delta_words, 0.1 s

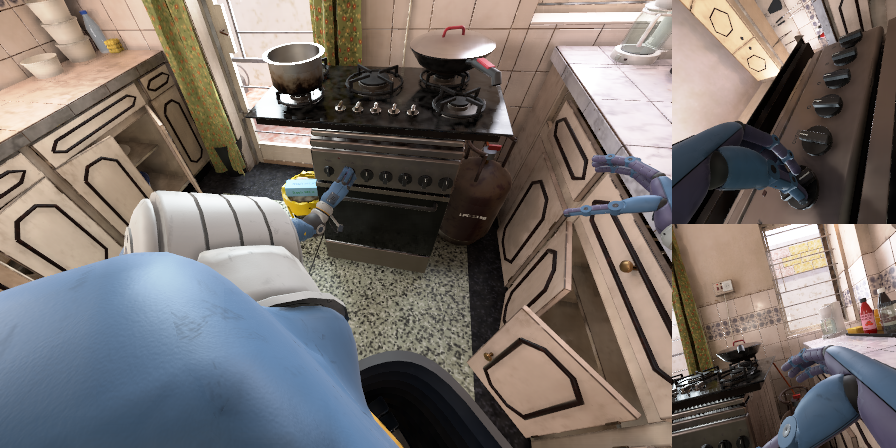R 487 421 435, -60 37 71, 62 -35 70, 116, tips 15 -27 139, 23 111 142, 6 111 142, -11 111 137. L -3 689 834, 30 5 95, -55 83 12, 14, tips 14 -26 145, 24 -54 142, 6 -56 142, -10 -56 136. Camera 1344, -5 75 65, 100 7 0

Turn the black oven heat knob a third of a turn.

R right 0 tipaway 0 L left 3 near 20 tipnear 1 close 1t500499500i501499500m500500500r500499500
